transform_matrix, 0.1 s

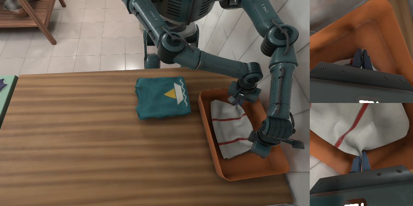R 474 220 41, 17 25 -95, -65 -70 -30, 5. L 682 220 39, 21 24 -95, 74 -67 -1, 6. Base. Camera 709 -225 665, -41 8 -91, 12 99 3
right matrix: 0.740 -0.650 0.175 0.474 -0.672 -0.699 0.247 0.220 -0.038 -0.300 -0.953 0.041; gripper: 0.005
left matrix: 0.639 0.740 0.209 0.682 0.701 -0.672 0.240 0.220 0.318 -0.007 -0.948 0.039; gripper: 0.006
base: 0.000 0.000 0.000

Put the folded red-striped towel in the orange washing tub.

right matrix: 0.740 -0.652 0.167 0.474 -0.671 -0.697 0.251 0.224 -0.047 -0.298 -0.953 0.036
left matrix: 0.641 0.740 0.202 0.683 0.699 -0.672 0.244 0.223 0.316 -0.015 -0.949 0.035; gripper: 0.005
